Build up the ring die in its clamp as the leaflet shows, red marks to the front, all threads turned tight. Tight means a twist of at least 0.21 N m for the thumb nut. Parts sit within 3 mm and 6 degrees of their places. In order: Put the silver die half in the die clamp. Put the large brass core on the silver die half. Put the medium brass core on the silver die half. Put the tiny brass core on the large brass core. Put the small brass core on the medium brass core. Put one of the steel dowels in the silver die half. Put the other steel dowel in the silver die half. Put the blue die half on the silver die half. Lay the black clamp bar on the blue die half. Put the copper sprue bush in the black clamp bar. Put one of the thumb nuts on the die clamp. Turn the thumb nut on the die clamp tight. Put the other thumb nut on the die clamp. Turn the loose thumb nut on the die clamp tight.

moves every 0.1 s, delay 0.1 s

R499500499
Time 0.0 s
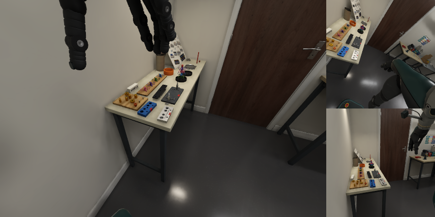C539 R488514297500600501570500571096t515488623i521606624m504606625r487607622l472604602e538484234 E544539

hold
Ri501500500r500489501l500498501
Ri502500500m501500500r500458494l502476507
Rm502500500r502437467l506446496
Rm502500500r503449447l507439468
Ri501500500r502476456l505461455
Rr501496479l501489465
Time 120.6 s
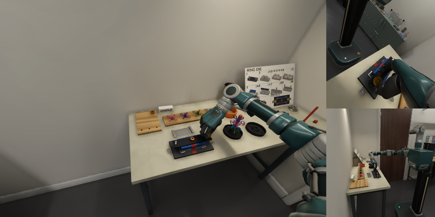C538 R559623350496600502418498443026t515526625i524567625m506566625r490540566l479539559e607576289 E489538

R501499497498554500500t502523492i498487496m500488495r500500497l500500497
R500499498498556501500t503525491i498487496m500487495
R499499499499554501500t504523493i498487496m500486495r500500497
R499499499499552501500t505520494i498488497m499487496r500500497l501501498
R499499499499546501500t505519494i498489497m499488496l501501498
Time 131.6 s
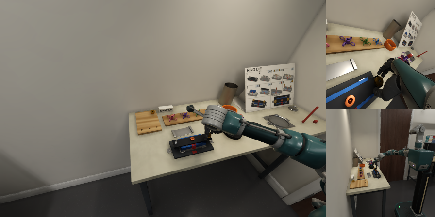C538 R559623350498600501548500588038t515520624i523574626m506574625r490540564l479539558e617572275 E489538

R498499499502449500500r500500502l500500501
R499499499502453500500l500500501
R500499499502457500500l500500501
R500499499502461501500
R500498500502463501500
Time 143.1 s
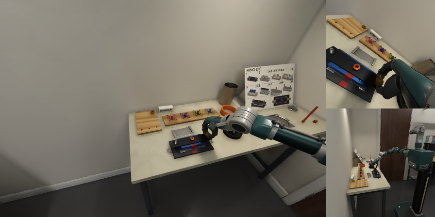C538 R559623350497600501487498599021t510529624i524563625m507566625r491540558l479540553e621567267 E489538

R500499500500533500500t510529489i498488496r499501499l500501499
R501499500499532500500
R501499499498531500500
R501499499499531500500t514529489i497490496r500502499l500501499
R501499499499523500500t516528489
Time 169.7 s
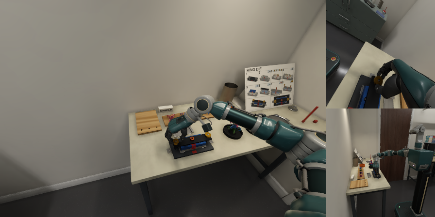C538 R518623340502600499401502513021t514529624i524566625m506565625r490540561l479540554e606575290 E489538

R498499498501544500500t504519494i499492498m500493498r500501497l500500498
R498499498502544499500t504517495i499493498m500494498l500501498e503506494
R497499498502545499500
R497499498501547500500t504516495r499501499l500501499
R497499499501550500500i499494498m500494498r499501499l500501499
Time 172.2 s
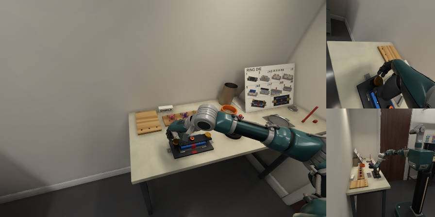C538 R518623340502600499415502552038t515520624i524573625m507573625r490540566l479539559e608574288 E489538

R499499499499456501500
R499499499499453501500
R499500499499449501500
R499500499499445501500t500505500i500496500m500495500e467506530
R499499499499444500500i500490500
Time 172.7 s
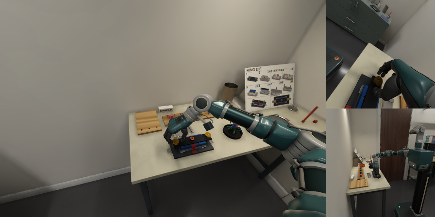C538 R518623341501600499405501467038t515520624i524573625m507573625r490540566l479539559e597578300 E489538

R499499499500444500500t500505500m500495500
R500500498500444500500t500504500i500496500m500495500
R500500499500465499500t500504500i500501500m500495500
R500500499500508498500t500503499i499497499m500499499e505497498
R501500499500542498500t501514496i498490497m499495497r500500498l500500499
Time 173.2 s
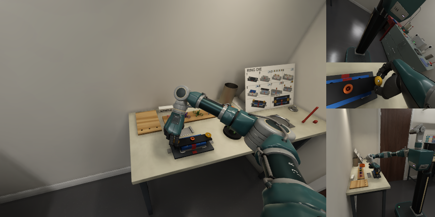C538 R518623340501600499457500409025t515526625i524567626m507565625r490540566l479539559e585579309 E489538

R502499498501554499500t503524492i498485496m499490496r500500497l501500497
R500499498501556499500t504525491m499488495
R499499498501557499500t506525491i498485495m500488495r500500497e538492468
R499499498501555500500t506524492m500489496r500500497l501500498
R499499498501550500500t506522493i498486496m500490497l500500498
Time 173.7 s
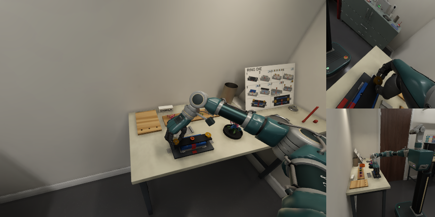C538 R518623340502600499401502486021t512529624i524565625m506564624r490540563l479539556e603576293 E489538

R499499498501547500500t506521494i498487497m500491497r500500497l500500498
R499499498501545500500t506518494i498489497m500493497l500500498
R499499497501544500500t506516496i498490497m500494498r500501497l500501498
R498500497501544499500t505512497i498492498m500496499l500501498e500511497
R498500498501546499500t505511498r500501498
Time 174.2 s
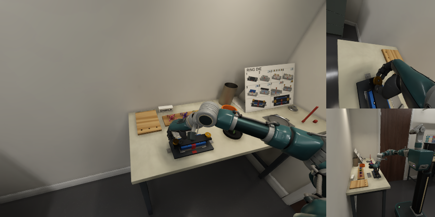C538 R518623341501600499424502565022t514528624i525565626m506564625r490541559l479540553e608576287 E489538

R498500498501549500500m500496499l500501499
R497500498501552499500t505511498i498492498m500497499r499501499l500501499
R497500498501555499500t503508498i499494498m500498499
R497500499501557499500t501503499i500498499m500499499r500501500
R497500499501549499500t500500499i500501500m500501500r501499501l500499501e459509531
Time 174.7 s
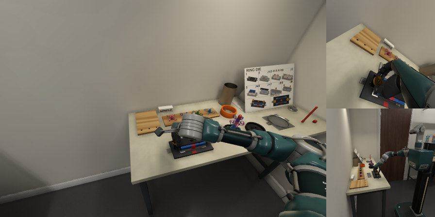C538 R518623340501600498508502600023t514527624i524565626m506564625r490542557l478541551e594586300 E489538

R497499499501510499500t501499500i500502500e493489510
R499499499501469499500t501499500i500503500m500502500
R501499497500449500500t500498500i500503500m500501500
R500499498500445501500t500495500i500507500m500505500r500500501l501500501
R499498499500448501500m500506500r499499502l501499502
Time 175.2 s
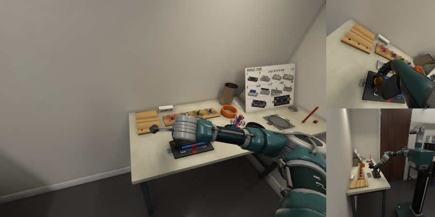C538 R518623340502600498484502599029t514524624i524568625m506567625r491541558l478540552e603579294 E489538

R499498499500451501500m500505500r499501504l501499505
R499498500500453502500t500499500r499500504
R499499500500456502500r500499503
R499499500500457502500r500499503l500500502
R499499499500455501500r500500502l500500502
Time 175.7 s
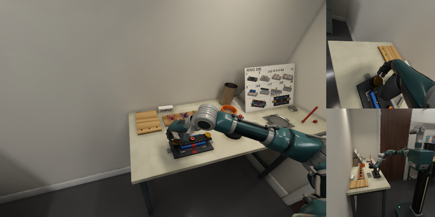C538 R518623340502600499414503551038t515520624i524573625m506573625r490540563l479539557e608576288 E489538

R499499499500454501500r500500502
R499499499499451501500r500500502l500500501
R499499499499447501500i500499500l500500501
R499499499499445501500t500506500i500495500m500495500
R499500499499444500500t500510500e461502532
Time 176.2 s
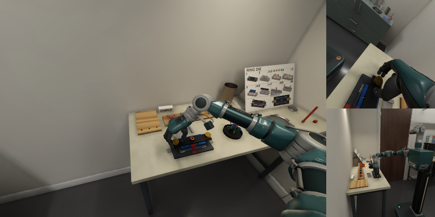C538 R518623340501600499407501463038t515520624i524573625m506573625r490540566l479539559e596580300 E489538

R499500499500444500500t500505500i500495500m500495500
R499499499500444500500t500504500i500495500m500495500e458496528
R499499498499472499500t500499500i500495500m500495500e479490515
R500499499500517498500t501507498i499497499m500498499r500501499l500500499
R502500498501547498500t502520494i498492497m500494497r500500497l501500497
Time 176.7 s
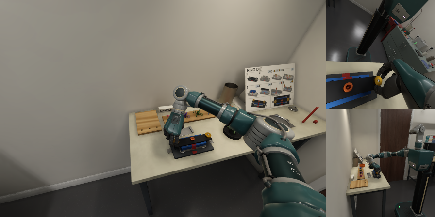C538 R518623340501600499455499411025t515526625i525566626m506565625r490540566l479539560e586577308 E489538

R501500498501555499500t503528490i498488496m500490495
R500500498501556499500t504524492i498489497r500500497
R499500498501557499500t506525492i498488497m499488496r500500497l501500497
R499499498501554500500t506524492r500500497
R499499498501549500500t506523493m499489496r500500497e524488476
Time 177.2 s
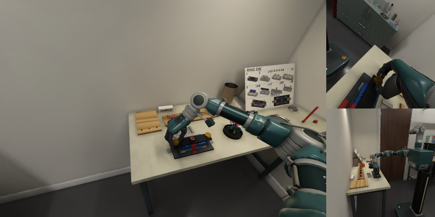C538 R518623340502600499400502490021t513529624i524566625m506565625r490540562l479539556e604576293 E489538

R498500498501546500500t505521493i499489496m500491496r500500497l500500498
R498500498501544500500t504519494i499490497m500492497l500500498
R498500498501543500500t503517495i499491498m500493498r500501498l500501498e506506491
R498500498501545499500t503516496i498492498m500494498r500501498e498518498
R498500498501547499500l500501499
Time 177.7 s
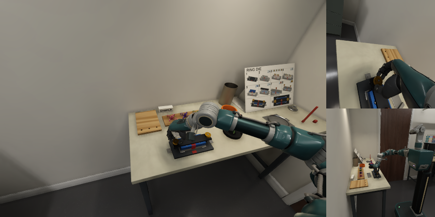C538 R518623341501600498426502567022t514529624i524566625m506565625r490540558l479540552e608577288 E489538

R497500499501550499500t503515496r499501499l500501499
R497500499501553499500t503514496i499493498m500494498
R498500499502555499500t502510498i500495499m500496499r500501500
R498500500502556499500t501503500i500499500m500499500r501500500
R497500500501550499500t501500500i500501500m500501500l500499500e457513530
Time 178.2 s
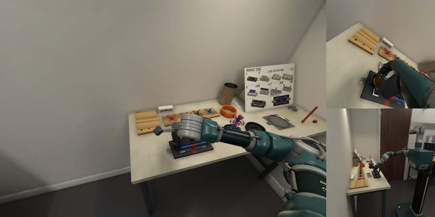C538 R518623340501600498512501599023t514528624i524566625m506565625r490541557l479541551e593587301 E489538

R498500499501529499500t501500500i500502500m500502500r500499500
R499499499501510499500t502499500i500503500m500502500
Rt501499500i500504500m500502500
R499499499t501494499i500507500m500506500r500500502l501500502
Rt501493499i500504500r500501504l501499503
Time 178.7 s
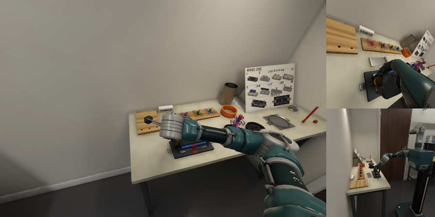C538 R518623340501600499546501589029t514525625i524570625m506568625r491540557l478540552e586588305 E489538

Rt501495499r500500505l500499503
R499500499500486500500t500499500l500499505
R499500499500463500500
R501499498500449500500r499500502e545480469
R501499498500444501500l500500502
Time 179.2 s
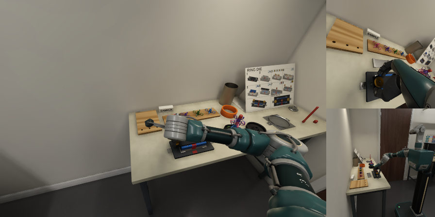C538 R518623340502600499513501599038t515520624i524573625m506573625r491540562l479539558e597583298 E489538

R499499498500446501500r500500502
R499499499500450501500r500500502e526481476
R499498499500453501500r500500502
R500498500500455502500
R500499499499456502500
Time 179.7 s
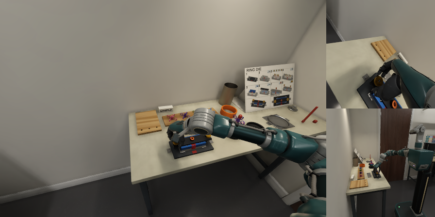C538 R518623340503600499428503569038t515520624i524573625m506573625r490540565l478539559e609576288 E489538

R500498500499456501500
R499498500500456501500
R499499499500455501500
R499500499499450501500
R499500499499446501500t500503500i500497500m500497500e468507530
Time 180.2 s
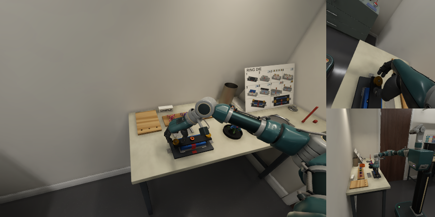C538 R518623340502600499400502493038t515520624i524573625m506573625r490540566l478539559e601578295 E489538

R499499500499444501500t500509500i500491500m500491500
R499499499499444500500t500504500i500499500m500498500
R499500499500444500500t501514497i499494499m500494498r500500498l501501499e459498529
R500500499500454500500t500499500i500496500m500497500r500500501l501500500e467490523
R500499499500494499500t501507498i499495499m500496499r500500499e496489505
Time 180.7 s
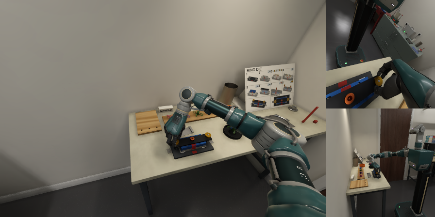C538 R518623340500600499454500411025t516527624i523567625m506567624r490540565l479539559e583578310 E489538

R499499498500535498500t501517495i499491497m500492497r500501498l500500498
R501500498501553498500t502530489i498487495m500488494r500500497
R500499498501556499500r500500497l501500497
R499499498501556499500t505528489i498487496m500488495r500500497l501501497
R499499498501555500500m499487495
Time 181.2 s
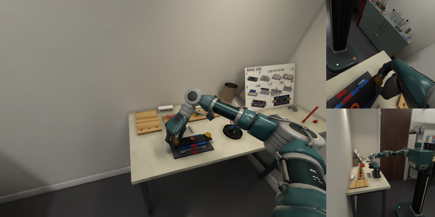C538 R518623340502600499408501461021t513529623i524565624m506565624r490540562l479539556e599576297 E489538

R499499498501551500500t506527490r500500497l500500498
R498499498501547500500t506525491i498488497m500488496r500501497l500500498
R498499499501545499500t506523492i498489497m500489496l500500498
R498499498501543499500t505521493i498490497m500491497r500501498l500501498
R498500498501542500500t504518495i498491498m500492498r500501498e502507495
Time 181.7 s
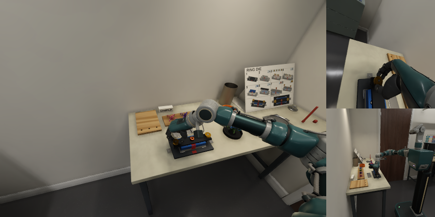C538 R518623340502600498412502547021t515529624i524565625m506564624r490541558l479540553e609574288 E489538

R498500498501544500500t504516496i499492498m500493498l500501499e495517501
R498500498501547499500m500494498l500501499
R498500499501551499500t504515496i499493498r499501499
R497500499501554499500t503513496m501495498
R497500499502556499500t502507498i499497499m500498499
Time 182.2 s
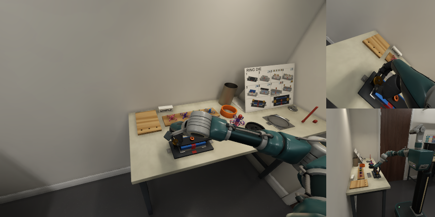C538 R518623340501600498479502598022t515528624i524566625m505564625r490542556l478541551e600583295 E489538

R497500499501556498500t500501500i501500500m500500501r501499500e453518534
R498499499501528498500t500499500i500501500m499501500e477498520
R498499499501483499500m501501500r501499503l500499502
R500499499500454500500t502509498i499496499m501495498r500499509l501498508e540480473
R501499498499445500500t502518496i499492498m501491497r499499506l501498505
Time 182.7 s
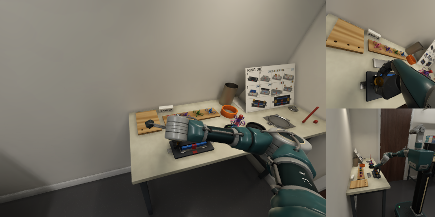C538 R518623340501600499513501599026t515526624i524566625m506567625r491541558l478541552e598581298 E489538

R500499499500446501500t502527491i498487496m500487495r499500501l501500501
R499499499500450501500t501528490i498486496m499485494e526483475
R499498500500464501500t500525491i498487496m499486494r500500497l501501498
R499499500501500501500t499523492i498489497m500487495r500501497l500500498e502506496
R499499500501533500500t499522493i499490497m500489496l500500498e490519508
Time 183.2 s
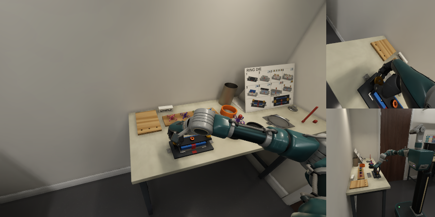C538 R518624340502600498438503579021t517529624i524564625m505565625r490541560l479540555e607577289 E489538

R499499500501550500500t499518494i499493498m500491497r500501497l500500498
R500499500501555499500t500513496i499494498m500493497e467515530
R500499500501556499500t500505499i499498500m500497499r500499500l501500500
R500499500501553499500t501500500i499500500m500499500r500500502l500500501e456510532
R500499499501535499500t501499500i500501500m500501500
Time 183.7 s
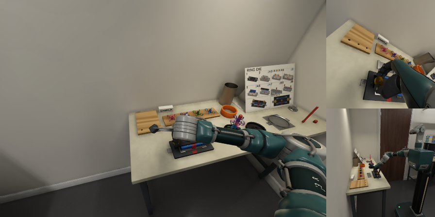C538 R518623340500600499526501596023t515528624i524565625m506567625r490541558l479540553e590585303 E489538

R500499499500514498500t501499500i500502500m500502500r500500501
Rt501499500i500503500m500502500
Rt500495500i500505500m500505500l500500501
R498500499t499493500i500506500r500500502l501499502
Rt499495500l501498503
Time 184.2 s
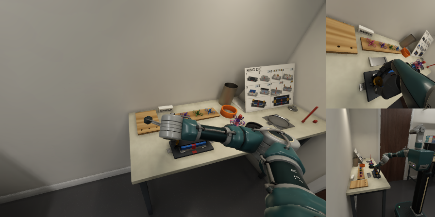C538 R518623340501600499547500588032t516523625i524570625m506571626r490541559l478540554e586586306 E489538

R499500499500492500500l501498503
R499500499500472501500m500501500r500500502l500500502e528488484
R500499498500455501500t500501500l500500502
R501498498500448501500r500500502
R500499498500447501500r500500502l500500502
